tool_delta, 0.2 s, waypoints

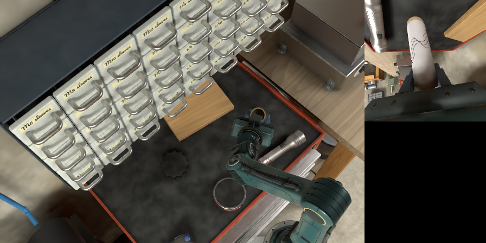R 143 1136 545, 27 59 76, -94 0 34, 45. Camera 1277, -7 90 42, 100 7 0

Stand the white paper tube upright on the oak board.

R475540491486499490496
